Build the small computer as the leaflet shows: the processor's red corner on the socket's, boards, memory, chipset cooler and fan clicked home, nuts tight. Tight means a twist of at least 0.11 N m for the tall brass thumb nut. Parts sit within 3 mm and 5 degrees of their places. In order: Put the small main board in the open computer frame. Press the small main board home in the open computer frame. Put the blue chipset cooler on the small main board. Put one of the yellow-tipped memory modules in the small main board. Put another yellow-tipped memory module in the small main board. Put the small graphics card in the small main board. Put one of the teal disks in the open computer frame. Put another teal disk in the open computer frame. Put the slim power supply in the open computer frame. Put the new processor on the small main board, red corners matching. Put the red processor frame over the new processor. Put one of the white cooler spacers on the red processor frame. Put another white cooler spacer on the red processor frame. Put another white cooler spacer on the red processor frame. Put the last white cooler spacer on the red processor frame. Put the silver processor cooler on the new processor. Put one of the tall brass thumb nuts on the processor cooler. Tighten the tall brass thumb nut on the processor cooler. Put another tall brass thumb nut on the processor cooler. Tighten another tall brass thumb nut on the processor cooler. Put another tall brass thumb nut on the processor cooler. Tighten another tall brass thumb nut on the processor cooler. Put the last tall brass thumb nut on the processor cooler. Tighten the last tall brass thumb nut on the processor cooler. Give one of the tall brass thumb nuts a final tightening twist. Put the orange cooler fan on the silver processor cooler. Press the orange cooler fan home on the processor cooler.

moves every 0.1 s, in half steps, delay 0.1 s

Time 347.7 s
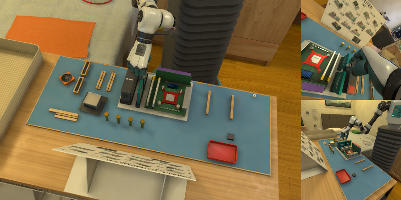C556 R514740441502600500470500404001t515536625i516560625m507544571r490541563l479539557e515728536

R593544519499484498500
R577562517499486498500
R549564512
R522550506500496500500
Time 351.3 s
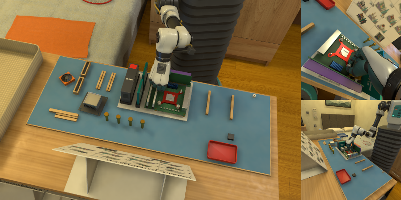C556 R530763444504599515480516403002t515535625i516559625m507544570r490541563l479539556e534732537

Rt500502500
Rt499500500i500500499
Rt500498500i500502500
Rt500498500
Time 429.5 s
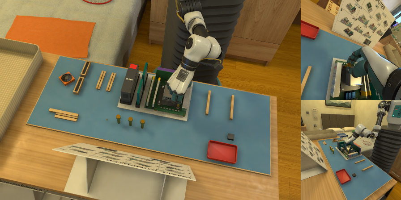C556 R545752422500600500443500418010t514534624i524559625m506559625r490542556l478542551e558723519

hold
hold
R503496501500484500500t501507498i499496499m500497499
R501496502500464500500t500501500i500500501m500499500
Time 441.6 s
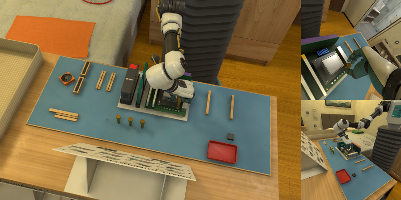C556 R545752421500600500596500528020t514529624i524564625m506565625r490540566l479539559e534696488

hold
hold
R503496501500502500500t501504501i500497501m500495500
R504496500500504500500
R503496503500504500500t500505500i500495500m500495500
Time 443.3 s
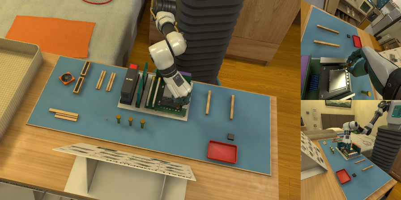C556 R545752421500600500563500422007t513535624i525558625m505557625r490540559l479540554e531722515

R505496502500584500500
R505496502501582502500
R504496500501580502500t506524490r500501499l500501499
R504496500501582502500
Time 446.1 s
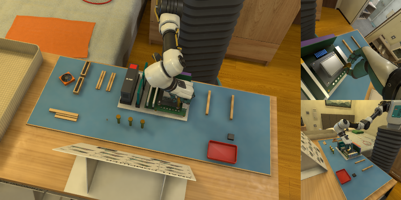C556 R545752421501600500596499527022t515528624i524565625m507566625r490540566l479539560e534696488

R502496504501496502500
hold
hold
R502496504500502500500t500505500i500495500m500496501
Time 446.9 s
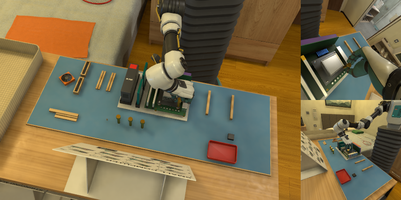C556 R545752421500600500597500525013t515532625i524560626m507560626r490540566l479539560e534697489

R502496504500504500500t500502499i500499499m500499499
R501496502500506500500t501511496i499496498m499496497r500500499l500500499
R501498502500510500500t502521494i498492497m499493496r500500497l501500497
R501496502500532500500t503526491i498489496m499489495
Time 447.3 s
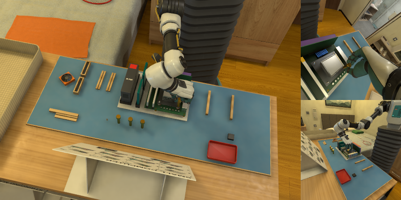C556 R545752421500600500598500521010t515534624i524559625m506559625r490540564l479539559e533699490

R503496503500558500500t503524491i497488496r500500497l501501497
R504496505500572500500i497487495r500500497l501500497
R504496505500574500500l501500498
R503496503500576500500r500500497l500500498
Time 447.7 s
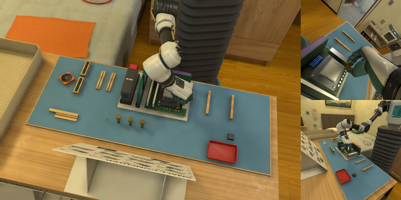C556 R545752421500600501597500476008t514535624i524559625m506558625r490540561l479539555e529711502

R503496503498576501500
R505496502498576501500r500501497l500500498
R505496502500574500500
R504496500500574500500r500501498l500501498
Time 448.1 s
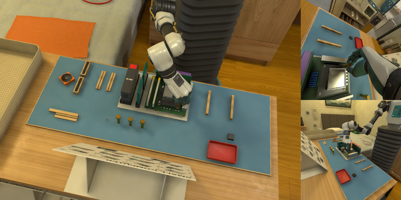C556 R545752421500600501567500426008t514535624i524558625m506558625r490541558l479539553e530721513

R504496500500574500500
R504496500498576501500
R504496500498576501500t505523491r499501499l500501499
R504496500501576502500
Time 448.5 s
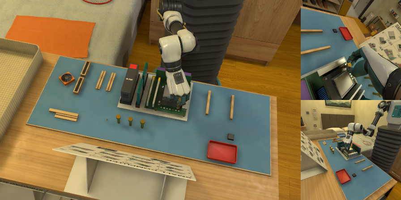C556 R545752422501600500526500404008t514535624i524558625m506558625r490541557l478541552e540726520

R504496500501576502500
R503496501501576502500
R503496501501574502500
R502496499501574502500
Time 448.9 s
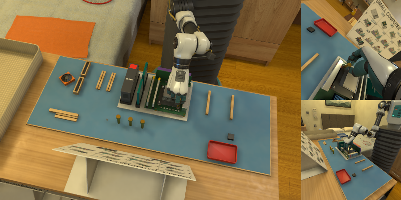C556 R545752422501600500474500404008t514535624i524558625m506558625r490542556l478541551e552726522

R502496499501570502500
R503494501501546502500
hold
R502496499501504502500t506520493i497489496m500490496r500501499l500501500
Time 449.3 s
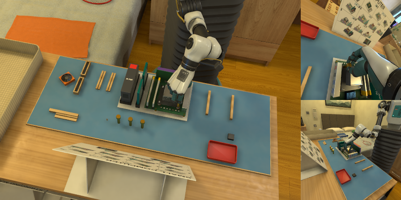C556 R545752422500600500444500417008t513535624i524558625m506559625r490542556l478541551e558723520

Rt507522491i497488495m500490495
Rt507523491m500489495r500501500
hold
R501494502500492500500t504512496i499494498m500495498
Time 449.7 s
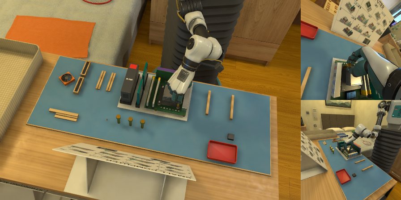C556 R545752421500600500443500418008t513535624i524558625m506558625r490543556l478542551e558723519

R501494502500476500500t499500500i500500501m499500500
R501496502500450500500t500498500i500502500m500502500
R501496502500420500500t500496500i500504500m500505500
R501498502499400498500t500495500i500506499m500507500r500499502l500499501
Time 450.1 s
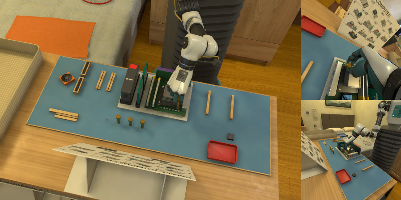C556 R545752421500600501473500404014t513532624i524560626m506561625r490543556l478542551e553725521

R501496502499392498500t501495500i499506500m500505500r500497503l501497503
R502498504500390500500t501498500i499503500r500498506l501499503
R502496504500390500500r500499504l501499505
R503496501499390498500
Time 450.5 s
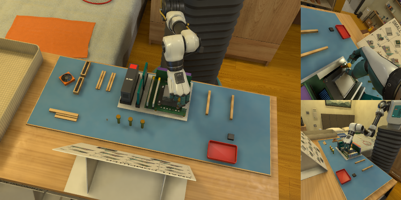C556 R545752421499600500548501412023t514528624i523565625m506566625r490540561l478540555e536724518

R503496501501390497500r500500502l500500503
R501496502501390497500t501500500r500500502l500500502
R501496502501392497500r500500502
R501496502501400497500r500500502
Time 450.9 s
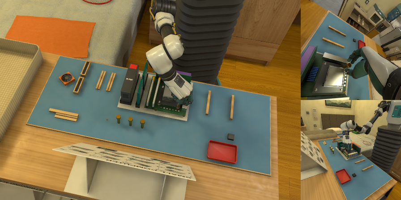C556 R545752421499600500595501470023t515528624i523565625m506566625r490540564l478540558e529713503

R503494503500414500500r500500502l501500501
R503494503500426500500r500500502
R502494504500440500500l501499501
R502494506500466500500
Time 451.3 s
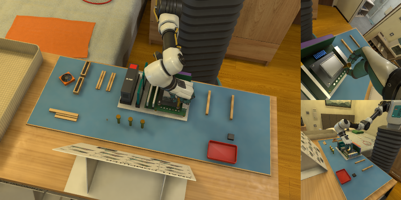C556 R545752421500600500597500524023t515528624i523565625m506566625r490540566l479539559e534698489

hold
hold
hold
R501496502500504500500t500504500i500497500m500497500
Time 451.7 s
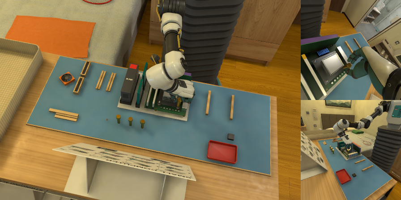C556 R545751421500600500596500529023t515528624i523565625m506566625r490540566l479539560e534696488

Rt500505500i500495500m500495500
R503498503500506500500t500505500
Rt500505500i500495500m500495500
R502496504500506500500t500500499i500495500m500495500
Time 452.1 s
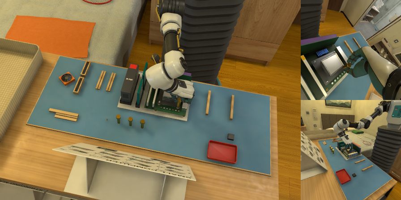C556 R545752421500600500597500526013t515532625i523560626m506561625r490540566l479539560e534697489

Ri500497500m500495500
R502496504500504500500t500503499i500498499m500499499
R501496502500510500500t501513497i499495498m500496498r500500499l500500499
R499498503500534500500t502522494i498491497m500493496r500500497l500500497
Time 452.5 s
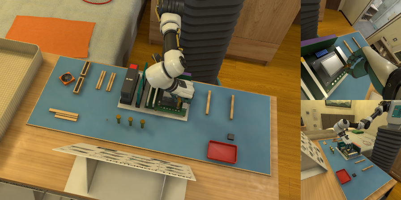C556 R545752421500600500598500521011t515533624i524559625m506559625r490540566l479539560e533699490

R501496502500558500500t503526490i498488495m500489494l501500497
R502496506500572500500t503524491i498487495r500500497
R503496503500574500500m499488494r500500497l501501497
R503496503498574501500t506516495i498492497m499490496
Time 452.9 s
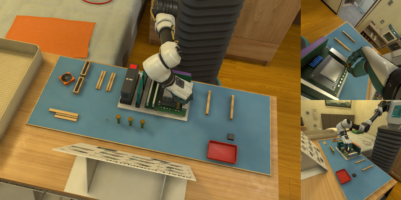C556 R545752421500600501595500470008t511536624i525557625m506559625r490540561l479540555e528712502

R503496503498572501500t508516495r500500497l500500498
R503496503500556500500r500501497l500500498
R503496501500536500500t509517494i497492497m499490495l500500498
R503496501500528500500t510520493i497491497m499489495r500501498l500501498
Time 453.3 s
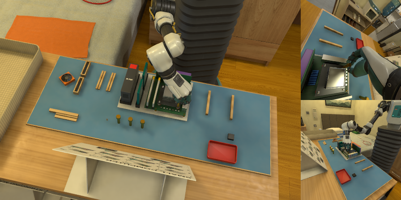C556 R545752421500600500580500440008t511535624i525557625m506559625r490541559l479540553e529719511

R503496501500526500500t510522491i497489496m499488494r500501498
R503496501500524500500t510523491l500501499
R503496501500524500500t511523491r500501499l500501499
R503496501500526500500
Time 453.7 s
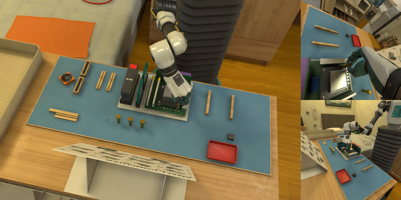C556 R545752421501600500568500427008t512535624i525557625m506558625r490542557l478541552e530721514

R503496501500526500500
R503496501499526503500t512523491i497488495r499501499
R503496501500490500500
hold
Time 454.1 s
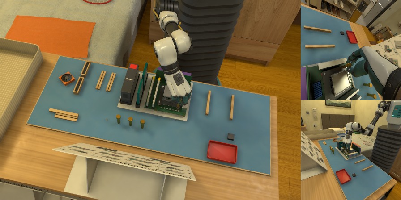C556 R545752421500600500561500420008t512535624i525557625m506558625r490543556l478541551e532723516

hold
hold
R503496503
R503496503500508500500t511524490i496487495
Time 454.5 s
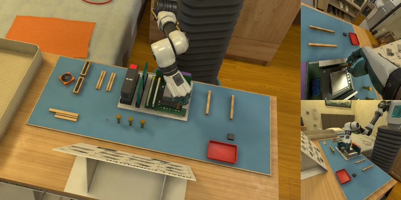C556 R545752421501600500565500424008t513535624i525557625m506557625r490543556l478541551e531722515

R503496503500522500500
R503496503500532500500
R503496503500536500500
R503496503500536500500t513524490
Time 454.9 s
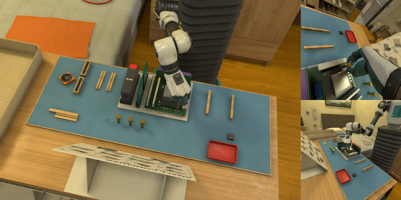C556 R545752421501600500550500413008t513535624i524558625m506558625r490543556l478541551e534724517

R503496503498536501500
R503496501498532501500
R503496501501524502500
R501496502501516502500t504522491m500488494
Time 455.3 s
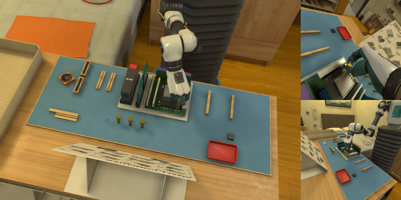C556 R546752421501600500531499405000t527545621i523555625m505558625r490543556l478541551e539726520

R497494503501514502500t491514494i498491496m500489495
R496496506500512500500
R497496508500512500500
R496496506501518502500i498490496
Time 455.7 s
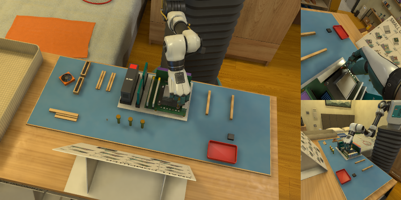C556 R546751421502600499522499402000t527547620i523556625m506557625r490543556l478541551e541726521

R496498506501526502500m500489495
R496498506501524502500
R497500508501514502500i499489496
hold
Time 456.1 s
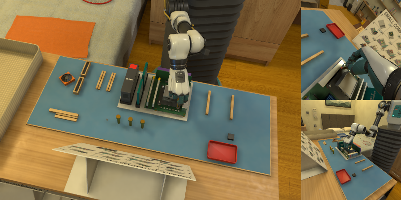C556 R546751421502600499508499400000t526548620i523556625m507558626r490543556l478541551e544726521

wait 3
R502496504500500500500
hold
hold
Rt493512495m499488494
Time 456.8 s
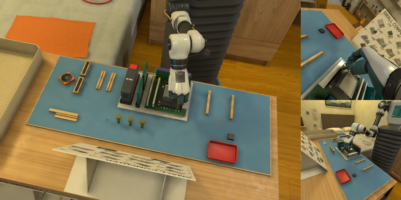C556 R546751421502600499507499400000t526548620i524556625m507557626r490543556l478541551e545726521

R503496503500500500500
Ri497488496
hold
Rt493512494
Rm498488494
Rt495509495i499491496m498490495r500500501
Rt492497499i500500499m499498498r500499502l500499501
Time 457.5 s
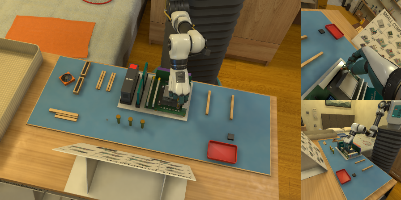C556 R546751420503600498507498400000t524547621i523555625m506556625r490543556l478541551e545726521

Rt491483502i501510501m500508500r500498507l501498506
Rt491478503i501513501m501511500r500498508l501498507
Rt491479504m501511501
Rt493485503i500504500m500505501r500499503l500500503
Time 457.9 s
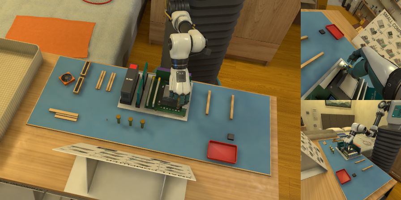C556 R546751421503600499507498400027t515526624i524568626m507567625r490540565l479539558e545726521

Rt498497501m500501500r500500502
Rt501502500
hold
Rt501503500
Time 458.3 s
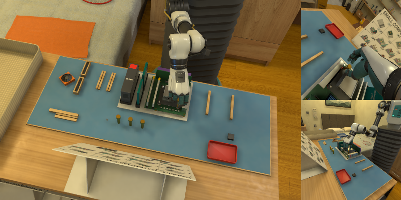C556 R546751421503600499507499400027t515525624i524568626m506567625r490540566l478539559e545726521

R501496502i500499499
hold
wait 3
R498484505502500504500
R495472509
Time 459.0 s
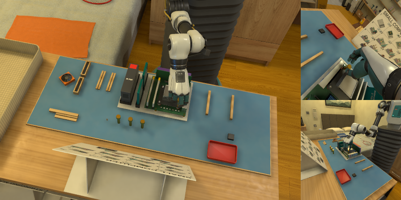C556 R546751421502600499508499400025t515527624i524567625m506567625r490540566l478539559e545726521

R497468508
R500474504
R501480502
R503486501
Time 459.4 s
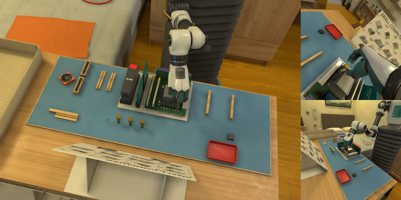C556 R545746422501600499507499400025t515527624i524567625m506567625r490540566l478539559e545725520

hold
R503494501
hold
hold
hold
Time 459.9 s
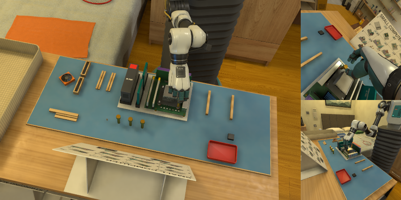C556 R545745421501600500508499400025t515527624i524567625m506567625r490540566l478539559e545725519

R470492495500496500500t500497500i500503500m500503500
R436488485501492502500
R408492477500490500500t500498500i500502500m500502500
R396500474500488500500
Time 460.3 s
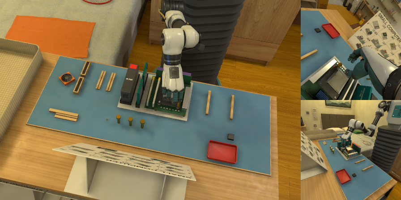C556 R534744418500600500512500401030t515524624i524569625m506569625r490540566l478539559e533723516

R392506473500488500500
R394508472500488500500
R399512475500488500500
R396512474498488501500
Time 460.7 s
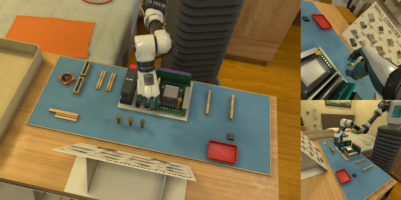C556 R512746412501600501521501402030t515524624i524569625m506569625r490540566l478539559e515716512

R396518474498488501500
R396520474498488501500
R414520479498490501500
R436520485498492501500
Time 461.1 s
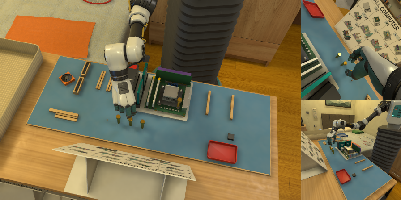C556 R491751406501600501529500404030t515524624i524569625m506569625r490540566l478539559e506705504

R463514494
R484508498499498503500
hold
hold
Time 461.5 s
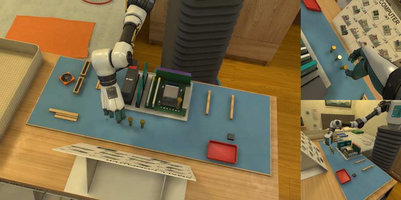C556 R486754405500600500531500405030t515524624i524569625m506569625r490540566l478539559e506701501

R503496503
hold
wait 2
R503512507
R503526512
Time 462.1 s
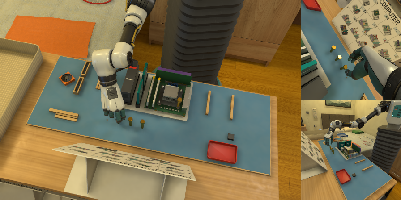C556 R486755405500600500531500405030t515524624i524569625m506569625r490540566l478539559e506701501

R503528512
R501518508
R502510504
R502506504
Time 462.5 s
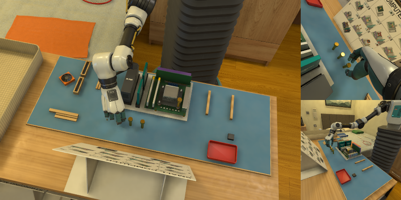C556 R486760406500600500531500405030t515524624i524569625m506569625r490540566l478539559e507702501

hold
hold
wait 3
Rt500505500i500496500m500495500
hold
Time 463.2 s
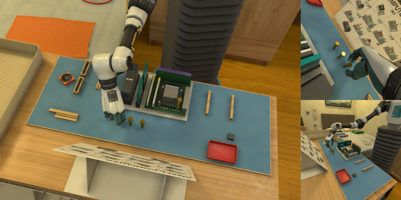C556 R486761406500600500531500405030t515525624i524569625m506569625r490540566l478539559e507702501

Rt500505500i500496500m500495500
Rt500504500i500496500m500495500
Rt500504500i500496500m500495500
Ri500496500m500495500
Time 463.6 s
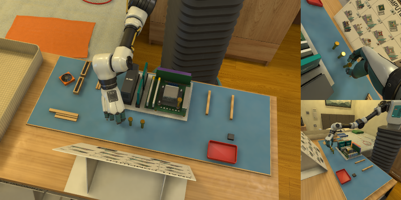C556 R486761406500600500531500405017t515531624i524564625m506562625r490540566l478539559e507702501

Rt500504500i500495500m500495500
R503496503t500499500i500495500m500500499
Ri500497500m500501500
Rt500506498i500499499m500497499r500500499
